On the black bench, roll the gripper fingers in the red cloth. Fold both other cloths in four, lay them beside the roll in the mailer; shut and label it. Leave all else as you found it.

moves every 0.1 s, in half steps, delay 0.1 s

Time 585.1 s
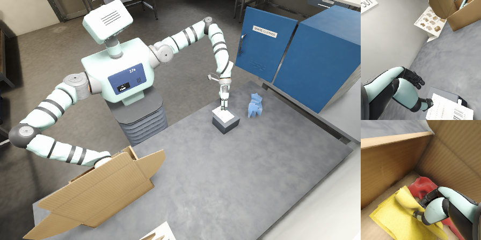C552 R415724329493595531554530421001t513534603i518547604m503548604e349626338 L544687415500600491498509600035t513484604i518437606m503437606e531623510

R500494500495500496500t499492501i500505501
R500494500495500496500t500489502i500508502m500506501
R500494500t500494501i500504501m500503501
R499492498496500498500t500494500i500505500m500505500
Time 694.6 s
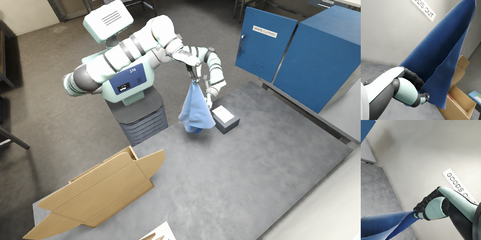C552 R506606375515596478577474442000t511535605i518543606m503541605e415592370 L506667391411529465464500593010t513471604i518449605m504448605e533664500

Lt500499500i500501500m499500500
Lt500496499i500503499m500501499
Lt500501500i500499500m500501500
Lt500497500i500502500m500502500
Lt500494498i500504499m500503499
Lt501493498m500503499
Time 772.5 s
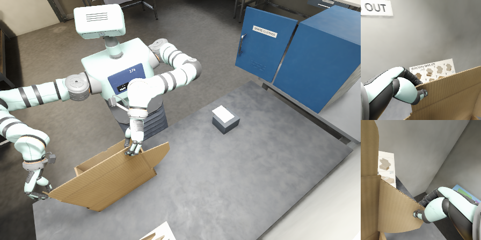C552 R370660296528594481444500417000t513535604i517543605m503546605e310614367 L445631320444574463446500584000t513463602i516454604m504454604e503621410

R506504501
L488506497502500500500
hold
R502502500 Li501518491
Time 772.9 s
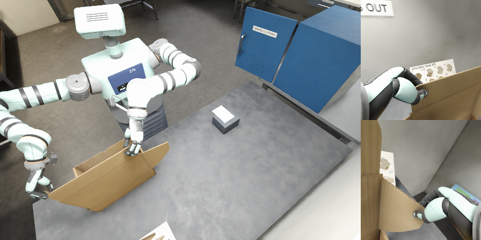C552 R370660296528594480443500418000t514535604i517544605m503546604e310614366 L445631320444574463445500584000t513463602i516454604m504453604e503620410

hold
Rt510528485m501487493
hold
hold
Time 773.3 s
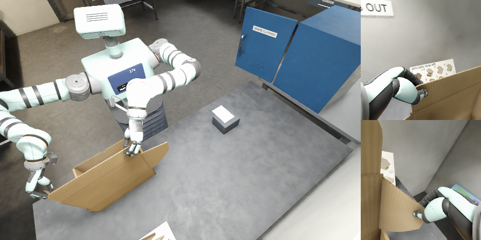C552 R370660296528594480443500418000t514535604i517543605m502546604e310614366 L445631320444574463445500584000t513463602i517454604m504454604e503620410

R502500500 L490504499
R500498498 L490502499
R500494498 L492500499
R502492500 L492496501
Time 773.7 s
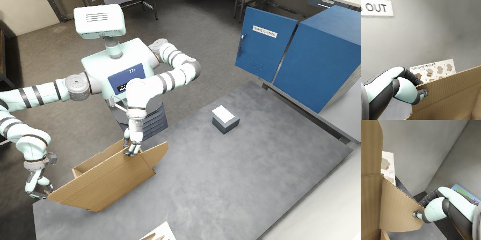C552 R370660295528594481443500418000t513534604i517543605m502545604e310614366 L445630320444574463445500584000t514463602i517454604m504454603e502620410

R502490502t510529484m502489494 L494492501
R502488504 L496492504
R504488504 L498492504
L500490504
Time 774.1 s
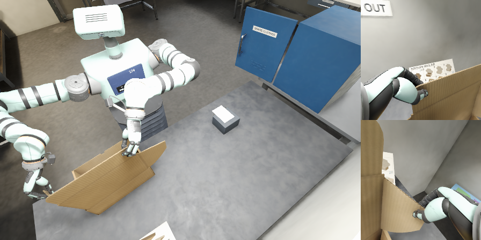C552 R370659295528594481443500418000t514534604i517543605m502545604e310614366 L444630319444575464445500584000t514464602i517454604m504454604e502619410

R502492502 L500492504
R498494500t508529485 L498494502
R496494496 L496496496
R495496491 L495496491
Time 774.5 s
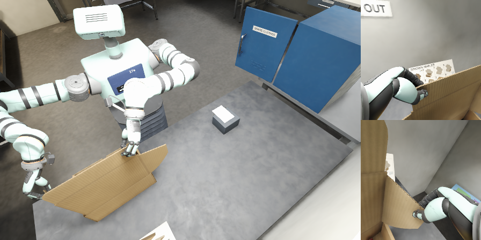C552 R370658294528594481443500418000t514534604i517543605m502545604e310614366 L443629318444575464445500584000t513464602i517454604m504454604e501619409

R493496487 L493496489
R493496487 L491496487
R495494489 L493496489
R497494492 L495496493
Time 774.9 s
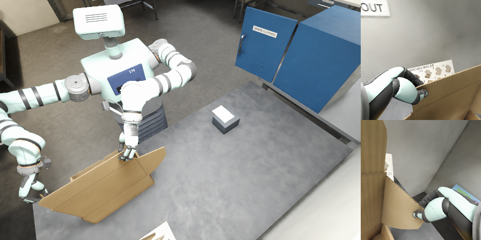C552 R368658290528594481443500418000t514534605i517543605m502545604e311614365 L442629315444575464446500584000t513464602i517454604m504454604e497619408

R499494494498502500500 L496496496
R498494498
L500496502
R500496504500500500500
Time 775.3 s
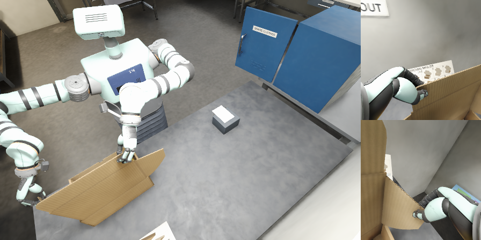C552 R368658289528594480443500418000t513534605i517543605m502545604e311614365 L441629313444575464445500584000t513464602i517454604m504454604e496619407

Rt507529484i499480489m502490495
hold
hold
L501498506
R504496504 L501502506
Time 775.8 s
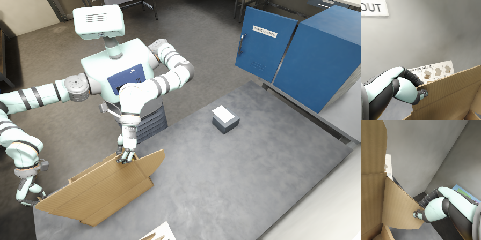C552 R368658289528594480443500418000t513534605i517543605m501545604e311614365 L441629313444575464445500584000t513464602i517454604m504454604e496619407

L500506504
R504498502 L500508504
R504498502 L500506504
L500502504
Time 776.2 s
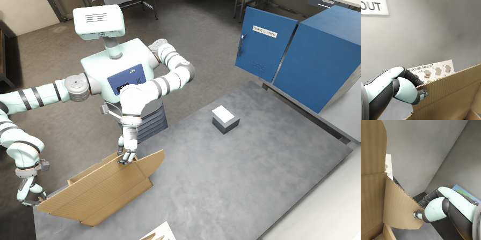C552 R368659289528594481443500418000t513534605i517543605m501545604e311615364 L441631313444575464445500584000t513464602i517454604m504454604e496621407

R503494508500502500500 L499500506
R505494511
R509492513500504500500
R510492517500506500500t506528485
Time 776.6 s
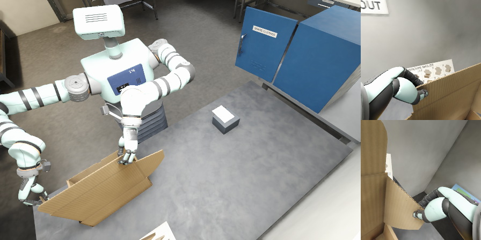C552 R369659290528594480442500419000t513534605i517544605m501544604e312615364 L441632313444575464445500584000t514464602i517454604m504454604e496621407

R512494520498508500500
R514494520498508500500 Lt503479489
R516494520500508500500
R516494520500508500500
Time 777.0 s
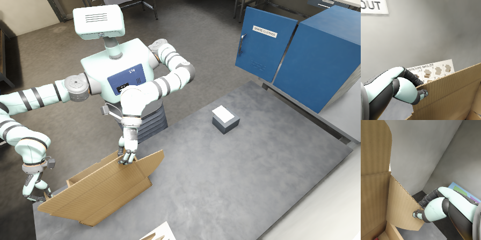C552 R371659293526594478437499422000t514534605i517544605m501543604e313615363 L441632313444575464445500584000t513464602i517454604m504454604e496621407

R518494520500508500500
R518494518500508500500
R520494516500508500500t503529484i499478488m503494496
R520494516502508500500
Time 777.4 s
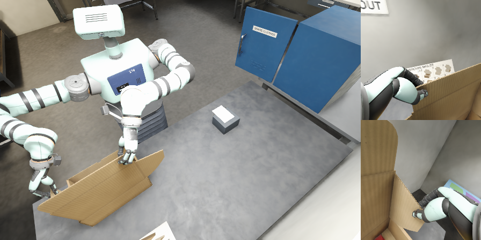C552 R375659296525594476432499427000t515534605i517544605m502541603e315616360 L441632313444575464445500584000t513464602i517454604m504454604e496621407

R520494516500506500500
R520494514m500496498
R519494512
R515494512
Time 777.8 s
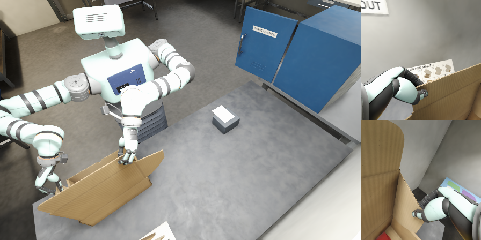C552 R379659298524594475429499429000t516534605i517545606m505541603e317617357 L441632313444575464445500584000t513464602i517454604m504454604e496621407

R511494509
R509494507t500529485i499476487m500497499
hold
R503494506
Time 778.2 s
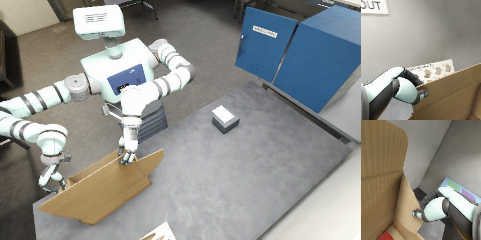C552 R381659299524594475429499429000t516534605i517545606m504541603e318618356 L441632313444575464445500584000t513464602i517454604m504454604e496621407

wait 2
Rt499529484i499476487m500498499
Rt498520491i499484492m500499499
R505494507t499505499i500496499m500499500
R509494511500498498500t500499500i499500500m500501500
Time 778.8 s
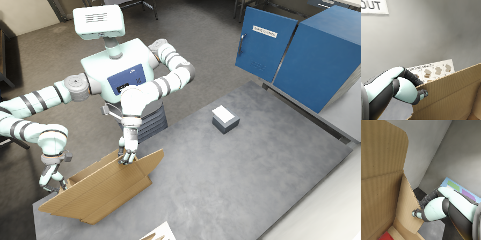C552 R381659299524594475429499429000t516534605i518546606m504541603e318618356 L441632313444575464445500584000t513464602i517454604m504454604e496621407

R511494511500496498500t499499500i498501500m500502500
R511494511500494498500t499500500i499498500m500501500
R512496514498494498500t499500500i500498499m500501500
R513496514498494498500t499497499i500500498m500503500
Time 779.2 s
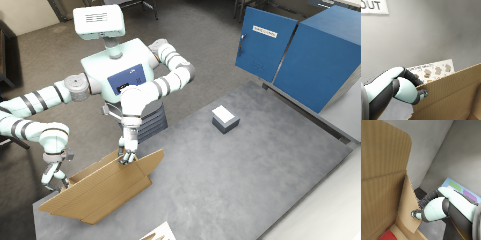C552 R383659301525594476431500428001t517533605i517551607m504542603e319617356 L441632314444575464445500584000t513464602i517454604m504454604e496621407

R513498512498494498500t498490499i500504497m500510501
R513498512498494498500t497497499i501499497m500504501
R513496512498494500500t497494499i501503496m500507501
R513496512498494500500t498497500i501501497m500505501
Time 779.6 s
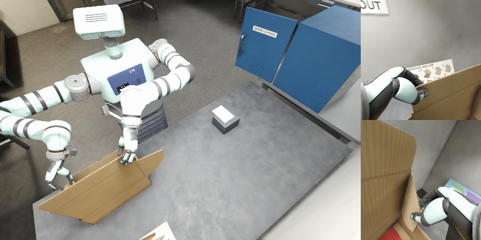C552 R385659303527593476434500425012t515527605i517554605m504549604e318618356 L441632313444575464445500584000t513464602i517454604m504454604e496621407

R513496512498494498500t499492500i500508497m500511501
R513496510t499496500i500505499m500507500
R513498510500496498500t499492500i500509500m500510500
R513498510498494498500t499496500i501505501m500505500
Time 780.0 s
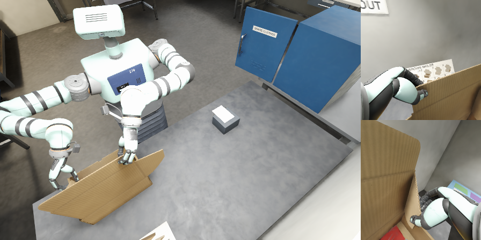C552 R388659305529593476437500422025t513521604i518561603m504558605e319618356 L441632313444575464445500584000t513464602i517454604m504454604e496621407

R513498510498494500500t500491500i501509501m500509500
R513498510498494498500t500496500i501505501m500503500
R513498508498494498500t500491500i500509501m500508500
R511498507500494498500t500496500i500504501m500503500
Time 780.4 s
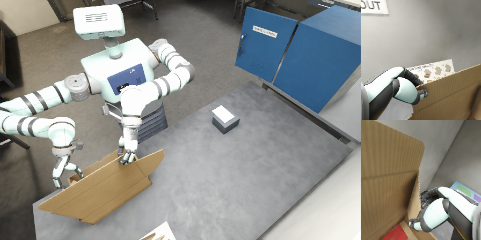C552 R391659306532592476440500420040t513514604i518569604m504565605e319618355 L441632313444575464445500584000t513464602i517454604m504454604e496621407

R509498507500494500500t500492500i500509501m500507500
R509498507498496500500t500497500i500503501m500502500
R507498507t500495500i500505500m500505500
R505496505500498498500
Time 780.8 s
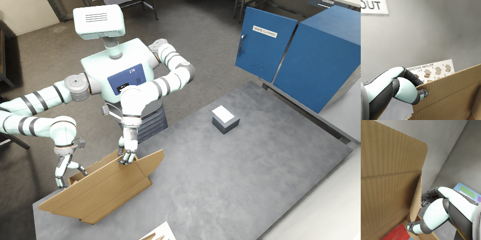C552 R393660307533591477443500418053t512508604i517577605m504571605e319618355 L441632313444575464445500584000t513464602i517454604m504454604e496621407

Ri501501500
Ri501499500
Ri501498501
Ri501497501
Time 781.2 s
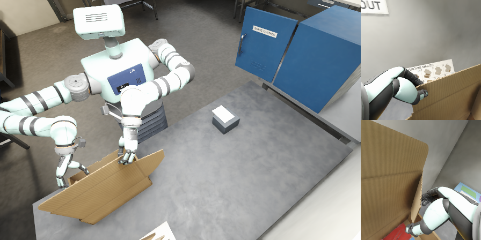C552 R393659307534591477444500417058t512505604i518578605m504574605e319618355 L441632313444575464445500584000t513464602i517454604m504454604e496621407

R500498504t500497500i501500501m500503500
R497498506500498500500
R495496509500496500500t500496500i500502500m500504500
R489494511500496500500t500496500i500503500m500503500
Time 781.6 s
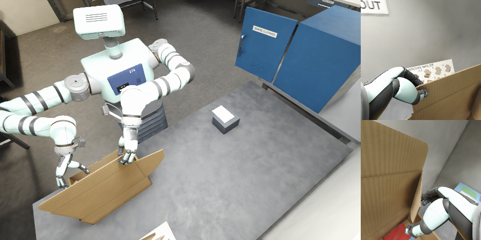C552 R392660308534591478445500417062t512503604i518579606m504577605e318618356 L441632313444575464445500584000t513464602i517454604m504454604e496621407

R483494510500494500500t500496500i500503500m500504500
R477496507500492500500t500495500i500504500m500504500
R473496507500494500500i500503500m500504500
R471494505500494500500t500495500i500505499m500505500
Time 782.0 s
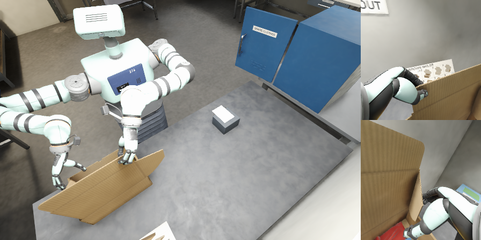C552 R388659309535591479448500414071t512498604i518583605m504581605e315616360 L441632313444575464445500584000t513464602i517454604m504454604e496621407

R472496501500492502500
R472496499500492500500t500497500i501503499m500503500
R472496495500492500500
R471496491500492500500
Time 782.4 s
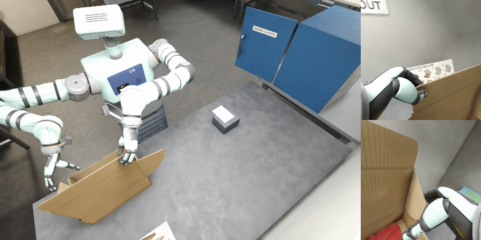C552 R381659308536591481454500411081t512493604i518588604m504585605e309612370 L441632314444575464445500584000t513464602i517454604m504454604e496621407

R473496489500492500500
R477496489500494500500i500499501
R483496492500496500500i500498501
R487496494498496500500
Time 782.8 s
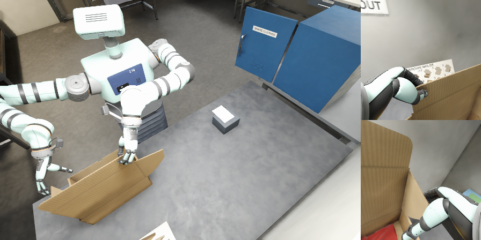C552 R376659305537591483458500409081t512493604i518588605m504585605e306610374 L441632314444575464445500584000t513464602i517454604m504454604e496621407

R492496497i499498501
R496496500
hold
Ri500499500
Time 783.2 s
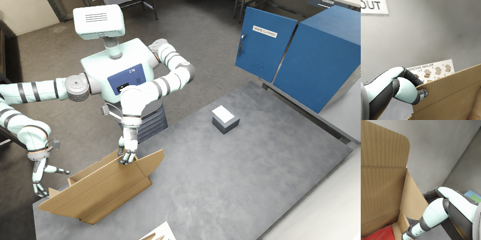C552 R374659304537591483459500409080t512493604i517586605m504585605e306610375 L441632314444575464445500584000t513464602i517454604m504454604e496621407

hold
hold
R498496500500498500500
R495496495
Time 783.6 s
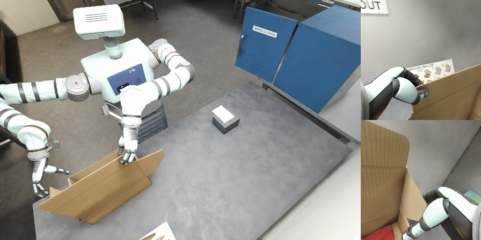C552 R374659304537591483459500409078t512493604i517583606m504585605e306610375 L441632314444575464445500584000t513464602i517454604m504454604e496621407

R491498491500496500500
R487498488500496500500
R487496488500496500500
R489496489500496500500
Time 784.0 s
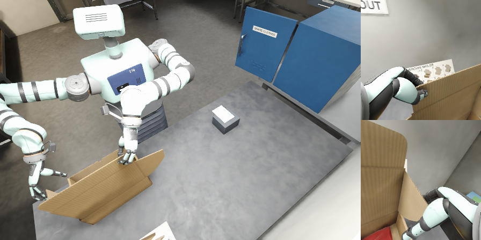C552 R372659301538591485462500407078t512493604i517582606m504585605e306609376 L441632314444575464445500584000t513464602i517454604m504454604e496621407

R493498491
R495498495500498500500
R498496500
hold
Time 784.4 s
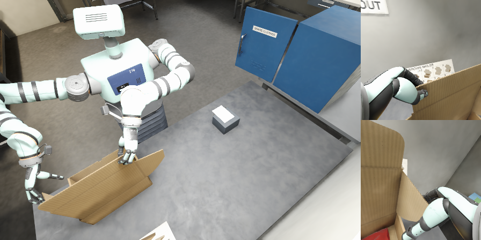C552 R370659299538591486464501407078t512493604i517582606m504585605e306609376 L441632313444575464445500584000t513464602i517454604m504454604e496621407

Lt502479490m499506497
hold
R500496502
R498498498500498502500 Lt503479489m500504498
R497498494500496502500
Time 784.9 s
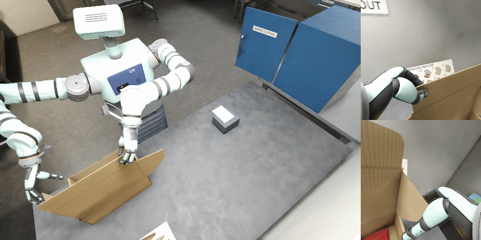C552 R370659299538591486464500407078t512493604i517582606m504585605e306609376 L441632314444575464445500584000t513464603i517454604m503454604e496621407

R493496489500496502500
R492496485502494504500
R492498479501492506500
R493498475501492506500
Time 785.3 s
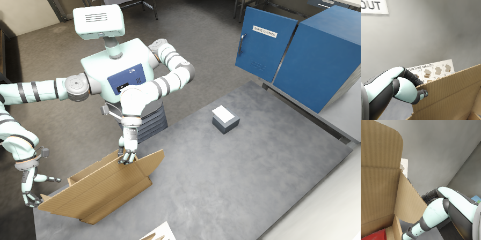C552 R369659295536592488468500405078t512493604i517582606m504585605e306610374 L441632314444575464445500584000t513464603i517454604m503454604e496621407

R495498477502494504500
R498498484500494504500
R499496490
R499496494500498502500
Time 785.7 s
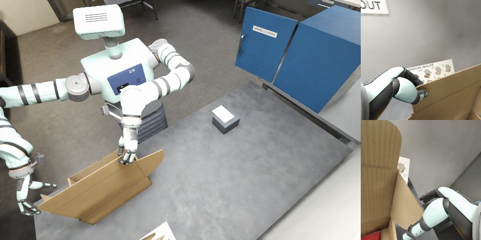C552 R367660290534594491473500404078t512493604i517582606m504585605e307612371 L441632313444575464445500584000t513464603i517454604m503454604e496621407

R500496498
hold
hold
R502484502500496502500t500501500i500504499
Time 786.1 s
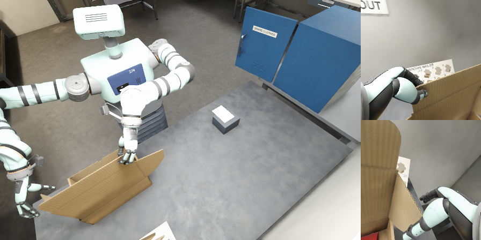C552 R367660289533594491474500403078t512493604i517582606m504585605e308612371 L441632313444575464445500584000t513464603i517454604m503454604e496621407

R502470502500490504500t500504501i500503499m500498500
R504452498501482506500t501514502i500496501m500495500
R507436495501476508500t500504500i500498500
R514434488501474510500t500502499i500498499m500496500 Lt502480489m501504498
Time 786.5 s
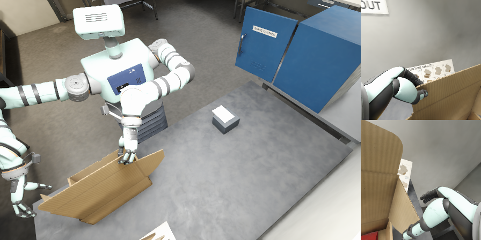C552 R368652289530595495484500401069t513500606i517582606m504582605e308612370 L441632314444575464445500584000t513464603i517454604m503454604e496621407

R518440482499470512500t500498499m500496500
R521450478499468512500t500501499i500499499
R521458474496468514500t500503500i500496500m500495500
R524460471496470514500t500504500i500494500
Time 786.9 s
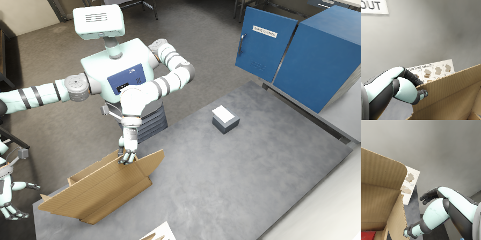C552 R371641284522597501507499400066t513501605i517581605m504578605e314614362 L441632313444575464445500584000t513464602i517454604m503454604e496621407

R526462471496470514500t500504500m500495500e544504455
R527464473496468514500t500504500i500495500
R529466477496468514500t500507500i500496500m500497500
R532474484497470512500t501517499i500489500m500494499
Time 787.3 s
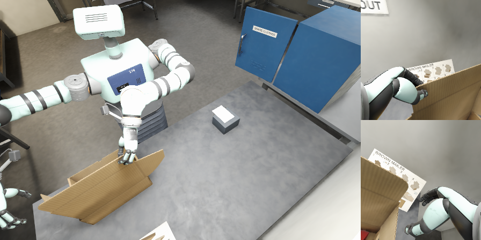C552 R376633277511599503532499405056t513505605i517574605m504573605e324615353 L441632313444575464445500584000t513464602i517454604m503454604e496621407

R533478492495474511500t500503500i500496500m500496500
R538484504495482509500t500503500i500496500
R541490513497490506500t500507499i500493499m500494500
R544496521498492502500t500499500i500499500m499500500
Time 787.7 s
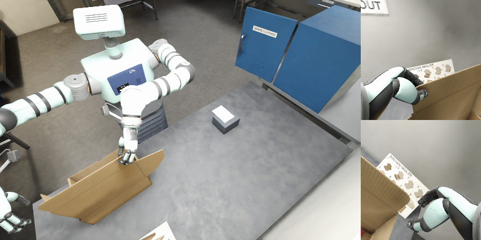C552 R384630276503600502547500412043t513513605i517568605m504569605e330615348 L441632313444575464445500584000t513464602i517454604m503454604e496621407

R547500530498492502500t500506499i500496500m500498500
R547502532498492504500t500497500i500500501m500498500
R543502529498494504500t500499500i500499500
R534502522500496502500t500501500i500498500m500499500
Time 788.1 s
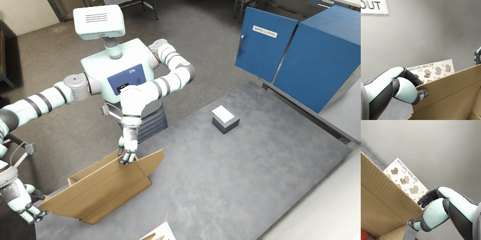C552 R394631281501600500553500415035t513516604i517564605m504565605e332615347 L441632314444575464445500584000t513464602i517454604m503454604e496621407

R522500515500496500500t500499500i501500500m500499500
R511498509
Ri500501500
hold
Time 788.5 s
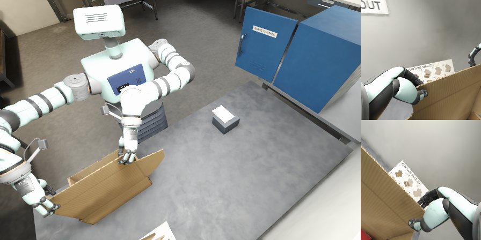C552 R398631283500600500554500416036t513515604i518564605m504564605e333615347 L441632313444575464445500584000t513464602i517454604m503454604e496621407

hold
Rt500504500i500495500m500496500
hold
Rt500504500i500495500m500496500
Rt500504500i500495500m500496500
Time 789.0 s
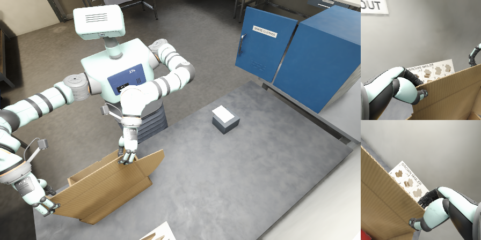C552 R398631283500600500554500416029t513518604i518559605m504560605e333615347 L441632313444575464445500584000t513464602i517454604m503454604e496621407

Ri500495500m500496500
Rt500503500i500495500m500496500
Rt500503500i500495500m500496500
Rt500504500i500495500m500496500 Lt501480490m500505498
